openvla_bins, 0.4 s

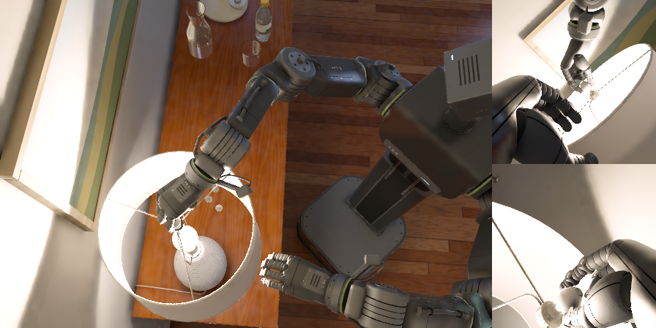R -141 113 881, -24 52 82, -72 46 -51, 4, tips 4 29 105, 21 53 106, 6 38 63, -8 35 57, -18 34 50. L 64 195 831, -48 14 86, 78 51 35, 33, tips 13 -17 104, 17 -62 105, 3 -62 105, -11 -64 103, -23 -65 92. Camera 1554, 1 -36 -93

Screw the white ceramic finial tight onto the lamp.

128 128 128 128 128 128 2 132 128 127 125 128 128 128 128 128 128 128 128 128 128 128 128 128 128 128 128 128 106 128 128 128 128 128 128 128 128 128 128 128 128 128 128 128
